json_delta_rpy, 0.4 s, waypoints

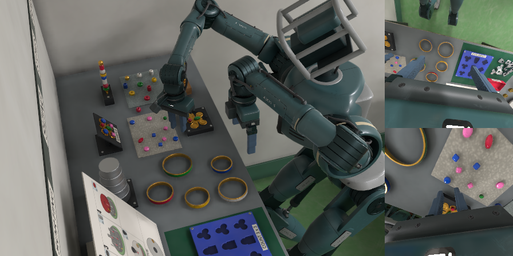R 445 -153 46, -1 0 -100, 70 -71 -1, 26. L 324 138 230, 0 0 -100, 0 100 0, 110. Base. Camera 675 1144 1227, -15 -72 -67, -96 26 -6

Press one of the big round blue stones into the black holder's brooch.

{"right": {"position": {"x": 16.5, "y": 14.0, "z": -14.1}, "rotation": {"roll": 0.4, "pitch": -0.1, "yaw": 15.7}}, "left": {"position": {"x": 0.0, "y": 0.1, "z": -0.1}}, "base": {"forward": -0.2, "left": -0.1, "turn_left": 0.0}}
